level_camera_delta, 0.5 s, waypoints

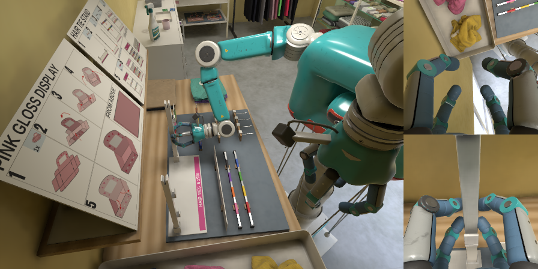R -132 676 642, -99 11 -8, 2 71 70, 24, tips 0 -19 121, 18 0 121, 0 19 121, -18 0 121. L 179 309 176, 0 100 0, -57 0 82, 42, tips 0 28 123, 28 0 123, 0 -28 123, -28 0 123. Base. Camera 861, -2 72 69, 100 3 0

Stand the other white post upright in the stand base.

R500501500500500499507t500496500i504500500m500504500r496500500 L500500500500500500499i501500500m500499500r499500500 B500500500
